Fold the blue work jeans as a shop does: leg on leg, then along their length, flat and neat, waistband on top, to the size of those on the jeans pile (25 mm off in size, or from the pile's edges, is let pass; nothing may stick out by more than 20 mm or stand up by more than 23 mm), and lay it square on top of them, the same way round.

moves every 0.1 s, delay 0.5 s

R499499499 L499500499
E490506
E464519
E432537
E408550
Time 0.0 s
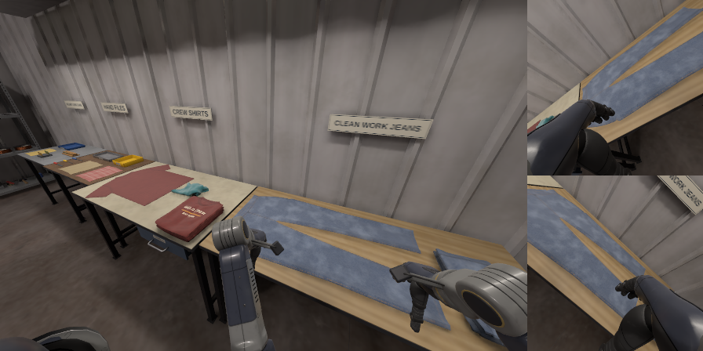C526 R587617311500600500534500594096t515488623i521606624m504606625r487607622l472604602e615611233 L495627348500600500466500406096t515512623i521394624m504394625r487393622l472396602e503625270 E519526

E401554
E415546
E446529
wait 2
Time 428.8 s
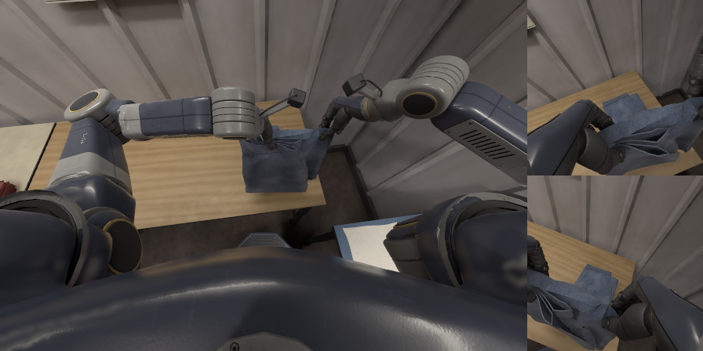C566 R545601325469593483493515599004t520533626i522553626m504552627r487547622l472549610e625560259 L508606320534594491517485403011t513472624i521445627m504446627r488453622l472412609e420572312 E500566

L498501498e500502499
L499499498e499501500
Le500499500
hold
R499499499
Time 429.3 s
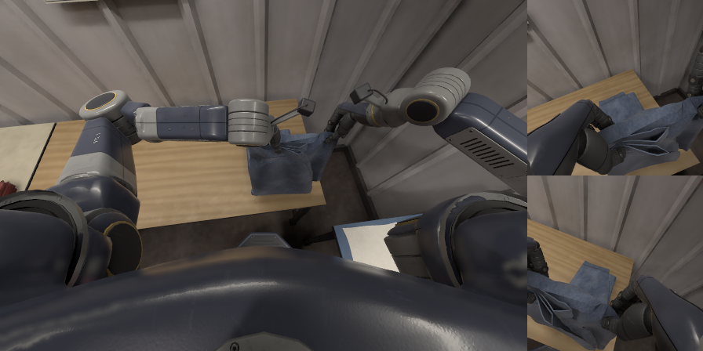C566 R547605324469593483493515599004t520533626i522553626m504552627r487547622l472549610e626563256 L510610320534594491517485403011t513472624i521445627m504446627r488453622l472412609e422573312 E500566

hold
hold
hold
hold
hold
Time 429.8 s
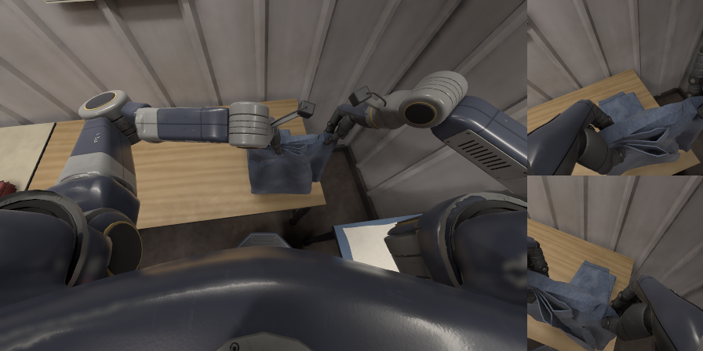C566 R547606324469593483493515599004t520533626i522553626m504552627r487547622l472549610e626563256 L510610320534594491517485403011t513472624i521445627m504446627r488453622l472412609e422574312 E500566

hold
hold
hold
hold
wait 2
R498500498 L497500498
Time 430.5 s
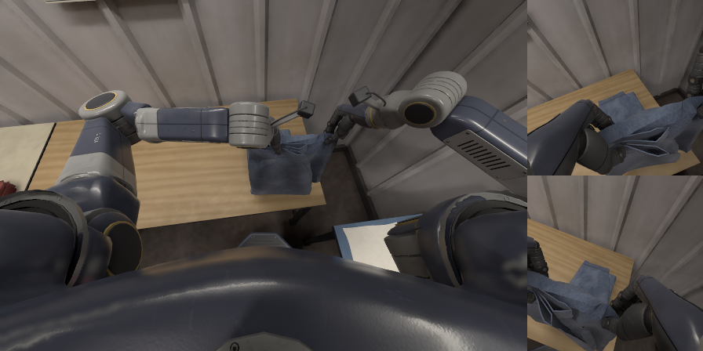C566 R547606324469594483493515599004t520533626i522553626m504552627r487547622l472549610e626563256 L510610320534594491517485403011t513472624i521445627m504446627r488453622l472412609e422574312 E500566

R497502498500499500500 L496502498
R496504498 L496505498
R496505499 L495507498
R495507500501499499500 L494508498500499501500
R494508501 L494509499
R494508502500499500500 L494510501500499500500
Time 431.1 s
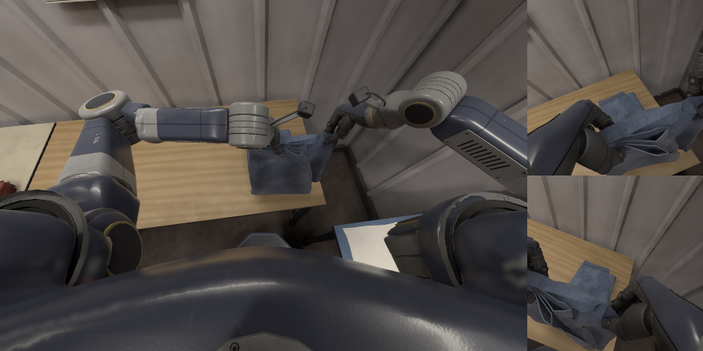C566 R547606324469593483492515599004t520533626i522553626m504552627r487547622l472549610e626563256 L510611320534594491517485403011t513472624i521445627m504446627r488453622l472412609e421574312 E500566

R495507505499499500500 L494509503
R495506507499499500500 L495507506499499500500
R496505509499499500500 L495505509
R496504510 L496503510499499500500e494497499
R497502510499500500500 L496502510498499499500
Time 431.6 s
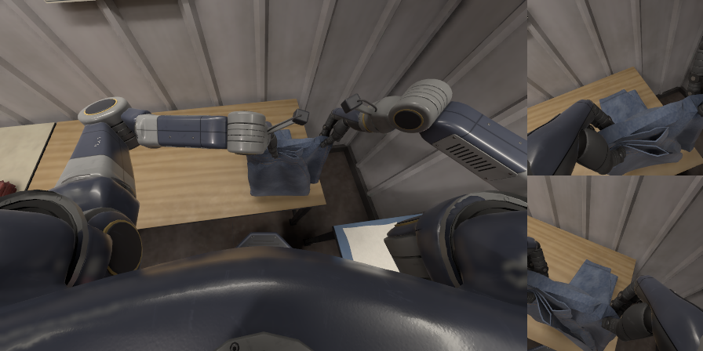C566 R545611325470594483491515599004t520533626i522553626m504552627r487547622l472549610e625566259 L508616320534594492518485403011t513472624i521445627m504446627r488453622l472412609e419577310 E500566

R497501511498500499500e497496515 L497501509498500499500
R497500511498500499500e496494516 L497500510498500500500
R498500511498500500500 L497499511498500500500
R498500511498500500500 L498500511498500499500
R498500511498501499500 L498500510498501499500
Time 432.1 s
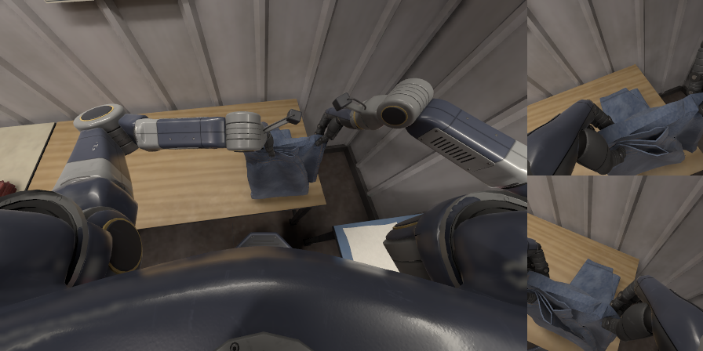C566 R543614330470593481489517598004t520533626i522553626m504552627r487547622l472549610e623567265 L506620325534594491519483403011t513472624i521445627m504446627r488453622l472412609e416578308 E500566

R498500511498501499500 L498500510498501500500
R498500511498500500500 L498500511498500500500
R498501511498500500500 L498500510498500499500
R498501511498501500500 L498500510498500499500
R498501511498500499500 L497501511497500500500e500497501
